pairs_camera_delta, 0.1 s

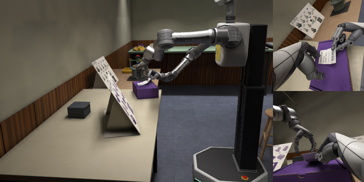R 98 -102 2112, -55 52 -66, -68 -73 0, 0, tips 17 44 134, 18 55 135, 7 48 68, -11 47 60. L 56 -100 2030, 10 97 20, 69 8 -72, 60, tips 12 -13 134, 25 -89 135, 6 -89 135, -12 -89 131. Base. Camera 1385, -3 -96 -28

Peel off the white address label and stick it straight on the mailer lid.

R: position x=+0 y=+0 z=+0 thumb thumb_x=+3 thumb_y=+11 thumb_z=-3 index index_x=+2 index_y=-12 index_z=-5 middle middle_x=+0 middle_y=+0 middle_z=+0 ring ring_x=+0 ring_y=+0 ring_z=+0 | L: position x=-3 y=+17 z=+17 rotation rx=+0.3 ry=-0.2 rz=+0.4 grip=-1 thumb thumb_x=+0 thumb_y=+0 thumb_z=+0 index index_x=+0 index_y=+0 index_z=+0 middle middle_x=+0 middle_y=+0 middle_z=+0 ring ring_x=+0 ring_y=+0 ring_z=+0 | base forward=+0 left=+0 turn_left=+0.0
